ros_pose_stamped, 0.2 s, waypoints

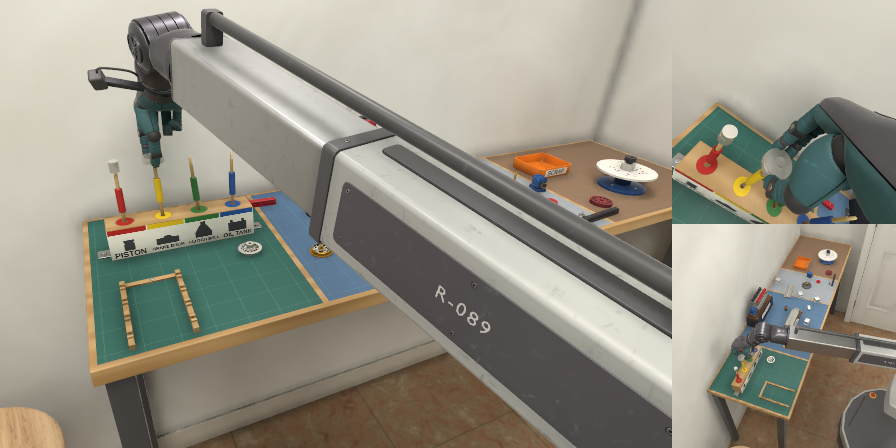R 775 439 178, 0 5 -100, 96 27 2, 26, tips 15 25 122, 24 67 123, 6 66 123, -8 29 65, -16 31 57. Base. Camera -29 282 475, 86 -18 -48, -18 -98 4
pose: {position: {x: 0.7749, y: 0.4390, z: 0.1779}, orientation: {x: -0.603, y: -0.797, z: -0.021, w: 0.014}}
gripper: {position: 0.0259}
thumb: {thumb_x: 0.0153, thumb_y: 0.0255, thumb_z: 0.1217}
index: {index_x: 0.0238, index_y: 0.0666, index_z: 0.1234}
middle: {middle_x: 0.0064, middle_y: 0.0661, middle_z: 0.1229}
ring: {ring_x: -0.0078, ring_y: 0.0287, ring_z: 0.0653}
little: {little_x: -0.0164, little_y: 0.0309, little_z: 0.0569}
base: {forward: 0.0000, left: 0.0000, turn_left: 0.000}

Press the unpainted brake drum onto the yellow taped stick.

pose: {position: {x: 0.7753, y: 0.4373, z: 0.1735}, orientation: {x: -0.603, y: -0.797, z: -0.022, w: 0.013}}
gripper: {position: 0.0109}
thumb: {thumb_x: 0.0163, thumb_y: 0.0375, thumb_z: 0.1187}
index: {index_x: 0.0218, index_y: 0.0576, index_z: 0.1214}
middle: {middle_x: 0.0064, middle_y: 0.0622, middle_z: 0.1219}
ring: {ring_x: -0.0078, ring_y: 0.0287, ring_z: 0.0623}
little: {little_x: -0.0164, little_y: 0.0319, little_z: 0.0569}
